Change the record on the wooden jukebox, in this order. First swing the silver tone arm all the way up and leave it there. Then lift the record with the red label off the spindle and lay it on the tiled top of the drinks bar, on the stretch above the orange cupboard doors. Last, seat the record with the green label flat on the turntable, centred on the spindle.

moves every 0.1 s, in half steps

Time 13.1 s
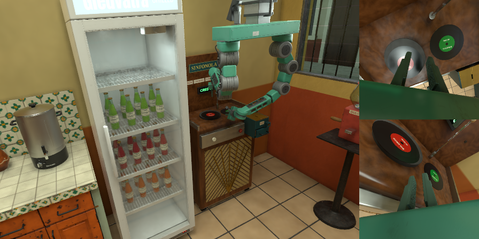C523 R587693713470533590540419543017e688634682 L569669755504597523599500484036e571626648

R463516488525484474500 L474556453490500501500
R463518488527484474500 L471556453491500503500
R461518488527482474500 L470556451491500503500
R461518488527482474500 L471556453490500501500
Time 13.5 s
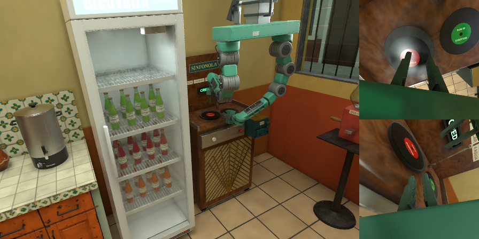C523 R579697710464521591518406529017e679635679 L563682745503599516599500484036e570628641

R463518488526482475500 L473554454492500500500
R463518488526484475500 L477548459493500501500
R465518487524484476500 L479542461493500501500
R472514491519486482500 L486530474
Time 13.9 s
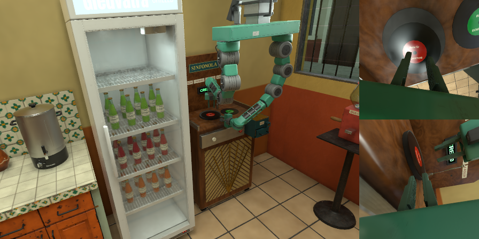C523 R572700708457512590500401513017e671636676 L558690737502599511599500484036e570630636

R480510494512490486500 L490518487
R492504497506496492500 L497508494499500501500
hold
hold
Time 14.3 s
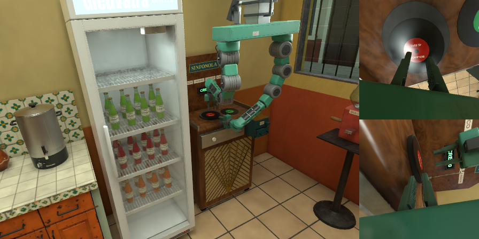C523 R570701707455511589495401509017e669637675 L558692736502599510599500484036e570630635

hold
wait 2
R497504508e486486497 L497514503500500500464e500488503
R491508517 L497530506
R485510525 L496550507
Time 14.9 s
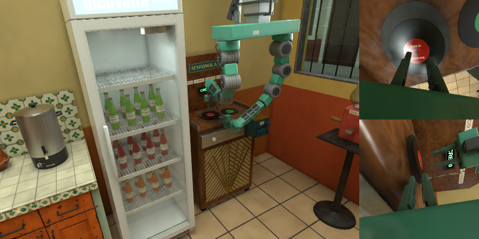C523 R570702708455511589495401509017e667635675 L557693736502599510599500483036e570629636

R484512529 L494560508
R488508528 L497556508
R490504524 L497544508
R494504514 L499526504
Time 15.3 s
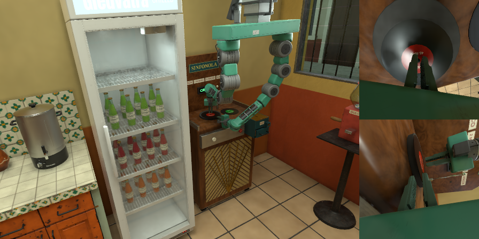C523 R567703714455511589495401509017e664635675 L556705738502599510599500484004e570630639

hold
hold
hold
hold
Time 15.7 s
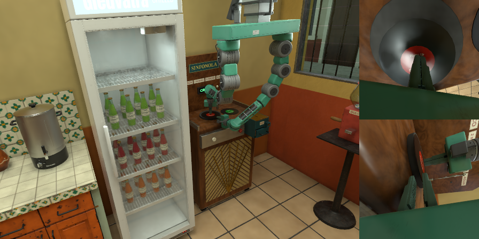C523 R566704714455511589495401509017e664635675 L556706738501599510599500484000e570630639

hold
hold
L500502500
L500506500
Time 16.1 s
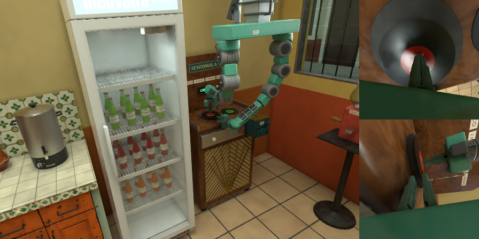C523 R566704714455511589495401510017e664635675 L556706738501599510599500484000e570630639

L500508500
L501510499
L506510489
L515510475
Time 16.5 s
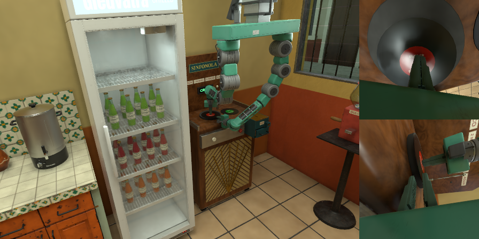C523 R566704714455511589495401509017e664635675 L557707738501599510599500484000e570631638

L523510455
L529512441
L528514443
L524514450
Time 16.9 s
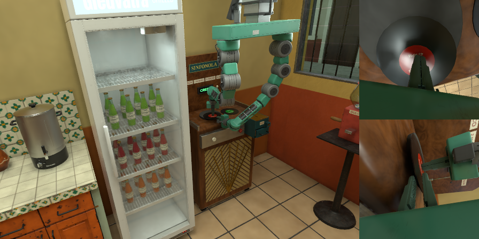C523 R566704715455511589495401509017e664635675 L561707729501599511599501484000e571631630

L516514465
hold
hold
hold
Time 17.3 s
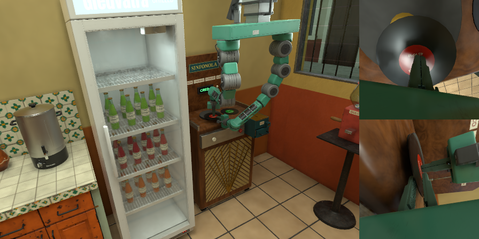C523 R566704715455511589495401509017e664635675 L562708727501599511599501484000e571631627

R501500499500500500484 L504500487
L503482486
L495450483
R500500500 L479422481
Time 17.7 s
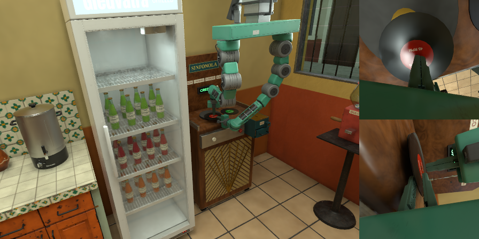C523 R566704715455511589495401509015e664635675 L562702725501599511599500484000e572631625

L462414464
L451420447
L446426438
R501500499 L443426438
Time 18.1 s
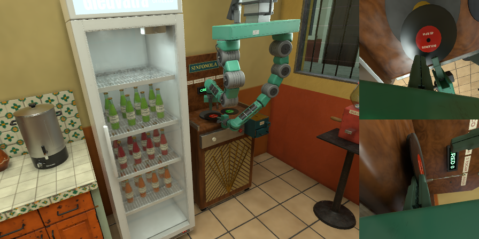C523 R566703715455510589496400509003e664635675 L553686715502599511599500484000e573628617

R501490499 L443430438
R501478499 L447434442
R503464494 L458450454
R507454490 L472464468
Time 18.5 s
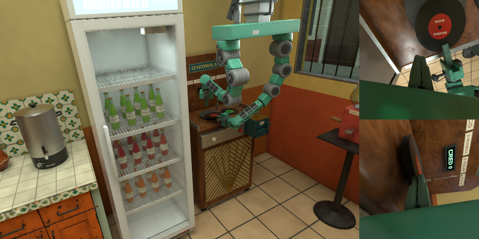C523 R566699714455511589495401509001e667635676 L544676706502599511599500484000e577625611

R512448478 L488484484
R516454468 L494494494
R518468464
R515482469
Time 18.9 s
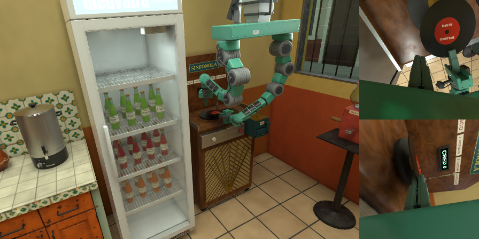C523 R569691708455511589495401510001e674634677 L543673704502599510599500484000e577624611

R509492480
hold
hold
hold
hold
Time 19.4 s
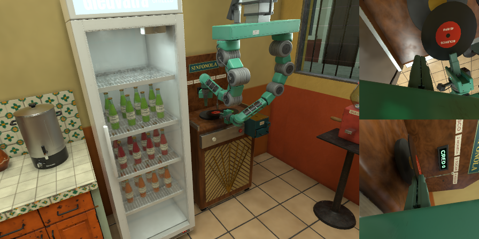C523 R570690706455511589495401509001e674634677 L543673704502599510599500484000e577624611

B496500500
B489502500
B480504500
B471506500
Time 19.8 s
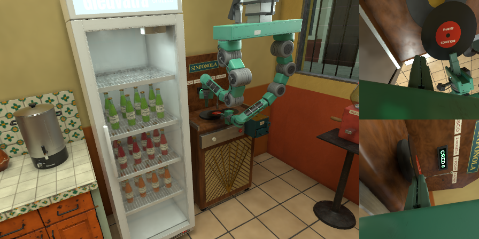C523 R572690701455511589495401509001e676634673 L544673699501599510599500484000e579624607

B463508500
B456509500
B451510500
B445511500
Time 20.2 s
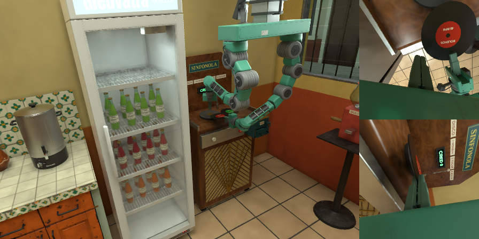C523 R577690682455511589495401509001e680634656 L550673680502599510599500484000e583624589

B440513500
B435513501
B432514501
B430514500
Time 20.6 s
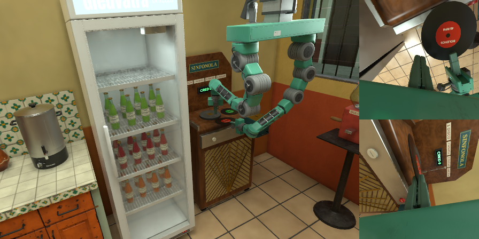C523 R583690659455511589495401509001e688634630 L556673656502599510599500484000e591624563

B428515500
B428515500
B429515500
B431514500
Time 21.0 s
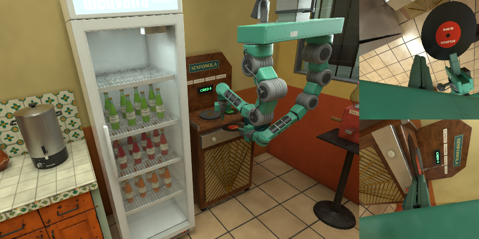C523 R592690625455511589495401510001e696634600 L565673622502599510599500484000e599624533

B434514500
B438513500
R499498501 B444512501
B449510501
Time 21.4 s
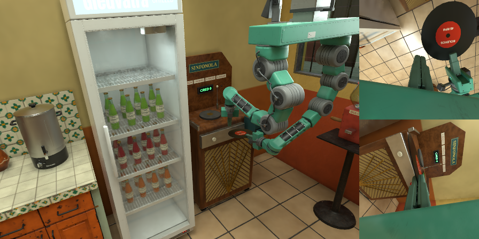C523 R599690600455511589495401509001e703634574 L572673597501599510599500484000e606624507

B455509500
B463508500
B470506500
B478504500
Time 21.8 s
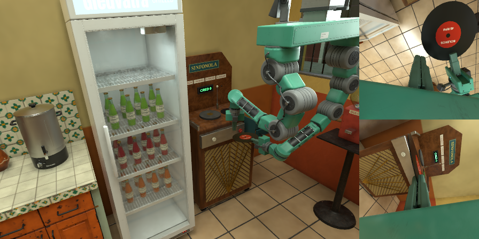C523 R603690586455511589495401510001e707634557 L575673583501599510599500484000e611624490

B486503500
hold
hold
hold
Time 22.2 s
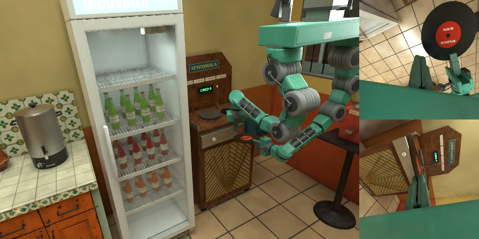C523 R604690583455511589495401509001e708634554 L576673580501599510599500484000e611624487

hold
hold
hold
E502498
E513482
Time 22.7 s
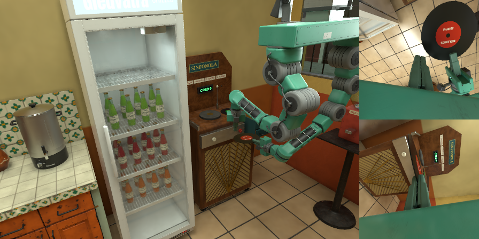C523 R604690583455511589495401509001e708634554 L576673580501599510599500484000e611624487

E531458
E546436
E547434
E534452
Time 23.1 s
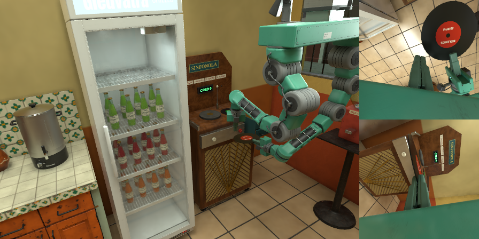C523 R604690583455511589495401509001e708634554 L576673580501599510599500484000e611624487

hold
hold
hold
hold
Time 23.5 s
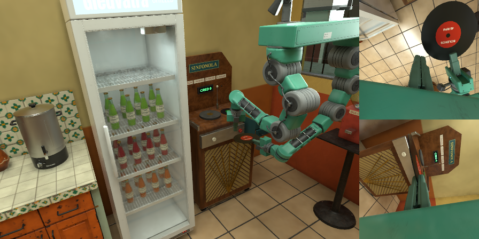C523 R604690583455511589495401509001e708634554 L576673580501599510599500484000e611624487

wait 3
B500502500
B500506500
B500510500
B500515500
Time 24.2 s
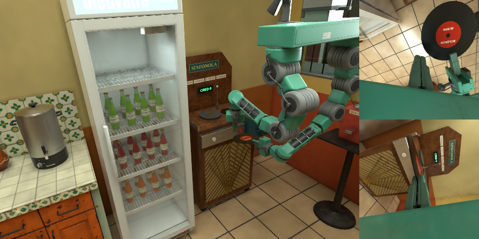C523 R602690582455511589495401509001e706634553 L575673579501599510599500484000e609624486

B500519500
B500523500
B501528500
B501532499
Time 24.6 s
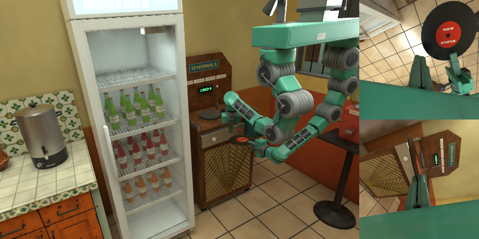C523 R594690578455511589495401509001e698634549 L566674575502599510599500484000e601624482

B500535499
B500539500
B500543500
B500547500
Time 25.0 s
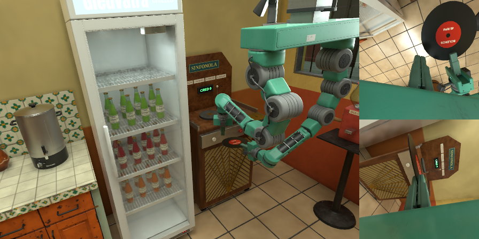C523 R579690571455511589495401509001e684634541 L552674568502599510599500484000e586624475

B500550499
B500553499
B500556499
B500559500
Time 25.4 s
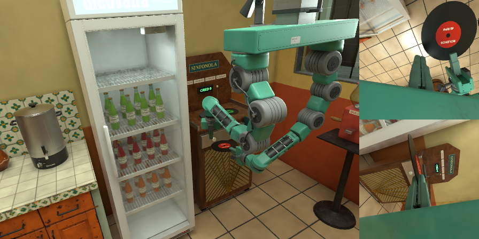C523 R559690561455511589495401509001e664634531 L532673558501599510599500484000e567624465

B500562500
B501565500
B501567499
B500569499
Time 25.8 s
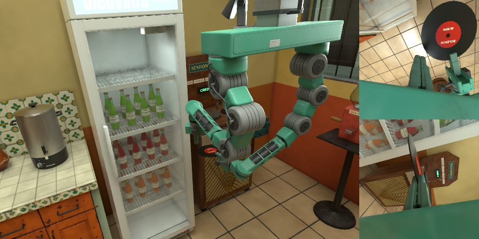C523 R535690549455511589495401509001e639634519 L508673546501599510599500483000e542624453

B500571499
B500573500
B500574500
B500576499
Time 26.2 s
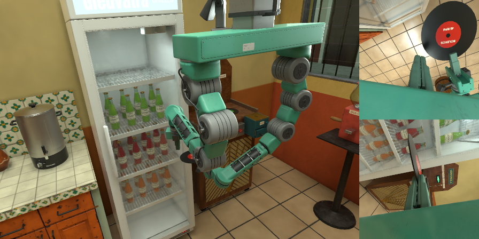C523 R508690535456511589495401510001e612634505 L481673532501599510599500483000e515624439

B501578499
B501578499
B500578500
B500578499
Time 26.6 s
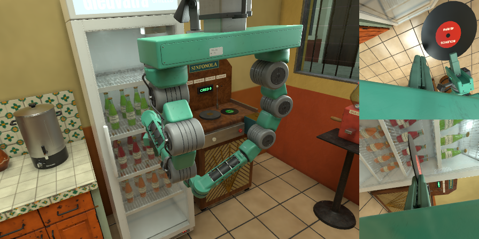C523 R479690521456511589495401510001e583634491 L451673518502599510599500483000e486624425

B500579499
B500579499
B500577500
B500576500
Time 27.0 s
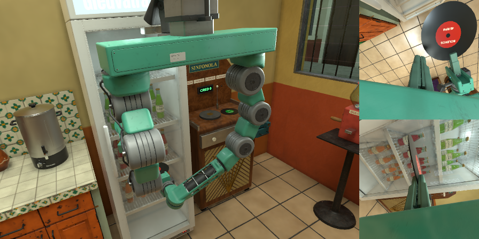C523 R449690505456511589495401510001e553634476 L421673503502599510599500483000e456624410

B501575499
B501575499
B500574499
B500573500
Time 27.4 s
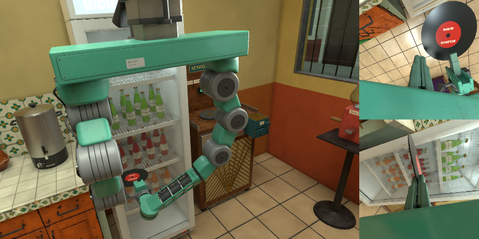C523 R421690492456511589495401509001e525634462 L393673489502599510598500483000e427624396

B500570500
B500567499
B500564499
B501562499
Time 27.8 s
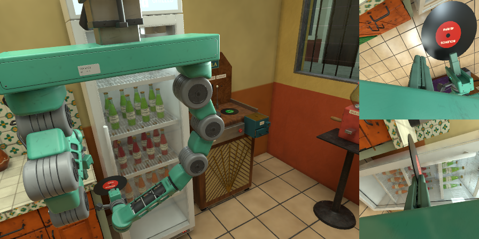C523 R395690479456511589495401510001e499634449 L368673477502599510598500482000e401624383

B501561500
B500559500
B500554500
B500550499
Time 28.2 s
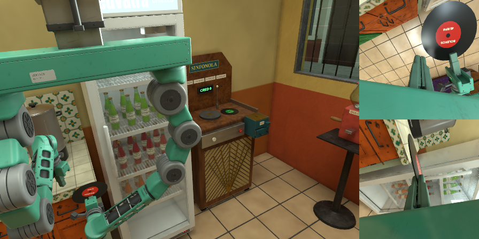C523 R375690469456511589495401510001e477634438 L347673467501599510598500482000e379624372

B500548499
B500544499
B500541500
B500537500
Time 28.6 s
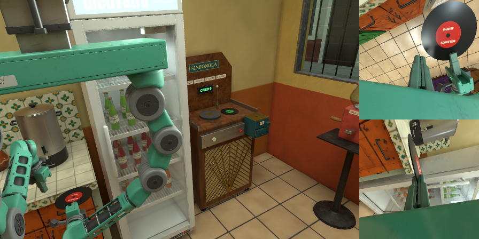C523 R356690460457511589495401510001e460634429 L328673458502599510598500482000e362624364

B500533500
B500528500
B500524500
B500521500
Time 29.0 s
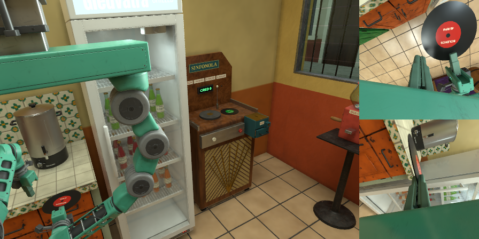C523 R346690455457511589495401510001e449634424 L318673453502599510598500482000e351624359

B500517500
B500512500
B500507500
hold
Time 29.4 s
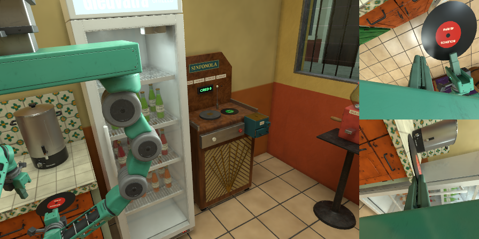C523 R340690452457511589495401510001e444634421 L312673450502599510598500482000e346624356

hold
hold
B502501500
B510505500
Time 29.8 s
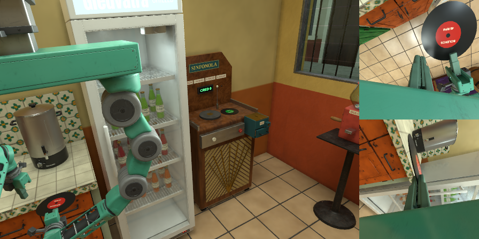C523 R340690452457511589495401510001e443634422 L312673450502599510598500482000e345624356

B521510500
B533515500
B543519501
B551523501
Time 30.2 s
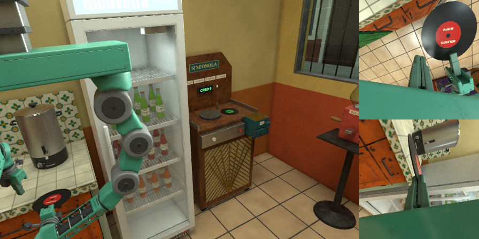C523 R331690459456511589495401510001e433634430 L304673456502599510598500482000e335624365

B557526500
B559527500
B559527501
B557525501
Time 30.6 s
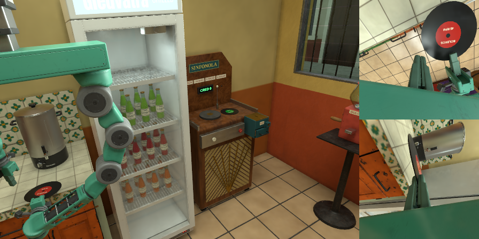C523 R308690478456511589495401510001e412634447 L281673475502599510598500482000e314624382

B552523500
B546520500
B535516500
B524511501
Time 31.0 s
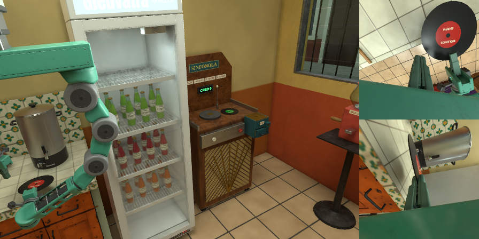C523 R291690492456511589495401509001e396634461 L264673489502599510598500482000e298624396

B512505500
hold
hold
hold
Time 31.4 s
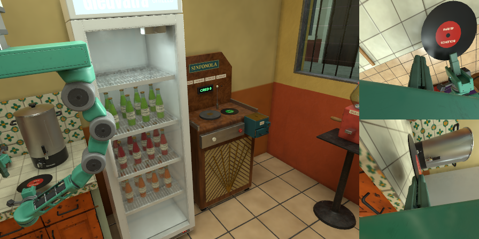C523 R289690494456511589495401510001e393634463 L262673491502599510598500483000e295624398

hold
hold
hold
R505504504 L511508507
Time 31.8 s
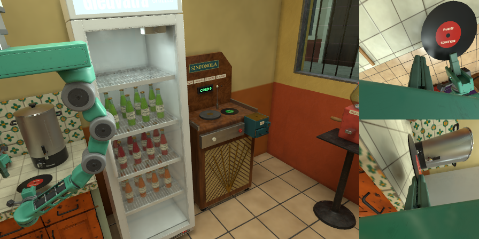C523 R289690494456511589495401510001e393634463 L262673491502599510598500483000e295624398

R513508509 L528518518
R525518517503500501500 L554536532
R537524524 L573550544
R546534532503498501500 L584558551
